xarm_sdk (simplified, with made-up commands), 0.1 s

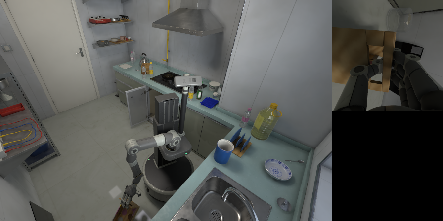R 242 -537 327, 48 -63 -62, 36 -50 79, 0, tips 0 -10 173, 30 -4 175, 0 7 179, -30 -7 173. Base. Camera 959 -483 1859, -74 33 -59, 40 92 2
arm.set_servo_cartesian([241.8, -537.4, 327.4, 128.0, -0.9, 36.7])
arm.set_gripper_position(0)
arm.move_thumb(0.0, -9.6, 173.5)
arm.move_index(30.3, -4.2, 175.0)
arm.move_middle(0.0, 7.2, 178.8)
arm.move_ring(-30.3, -6.6, 173.3)
base.move(0.0, 0.0, 0.0)

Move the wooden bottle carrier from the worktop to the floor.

arm.set_servo_cartesian([238.9, -538.4, 321.7, 127.1, -0.8, 39.2])
arm.move_thumb(0.0, 12.2, 160.7)
arm.move_index(30.3, -6.9, 173.6)
arm.move_middle(0.0, -9.8, 171.1)
arm.move_ring(-30.3, -9.5, 171.7)
